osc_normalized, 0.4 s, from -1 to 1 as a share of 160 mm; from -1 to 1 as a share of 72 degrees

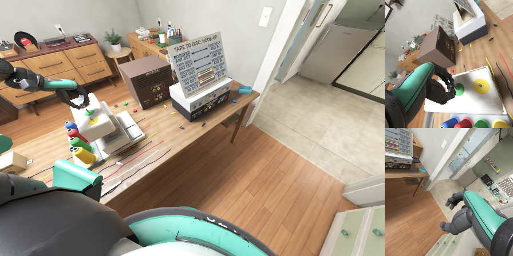R 314 -398 544, 14 0 -99, 99 0 14, 44, tips 16 17 125, 24 76 125, 6 76 125, -10 40 66, -21 39 59. L 336 631 287, 2 2 -100, -98 17 -2, 18, tips 15 -28 124, 24 -61 125, 7 -62 125, -10 -43 56, -22 -42 51. Base. Head 20 48. Camera 93 27 643, 59 23 -77, 34 -94 -2

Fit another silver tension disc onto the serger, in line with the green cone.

[0.000, 0.000, 0.000, 0.000, 0.000, 0.000, 0.08, 0.000, 0.000, 0.000, 0.000, 0.000, 0.000, 0.000, 0.000, 0.000, 0.000, 0.000, 0.000, 0.000, 0.000, 0.000, 0.000, -0.002, -0.044, 0.000, 0.000, 0.000, 0.93, 0.000, 0.000, 0.000, 0.000, 0.000, 0.000, 0.000, 0.000, 0.000, 0.000, 0.000, 0.000, 0.000, 0.000, 0.000, 0.000, 0.000, 0.000, 0.000, 0.000]
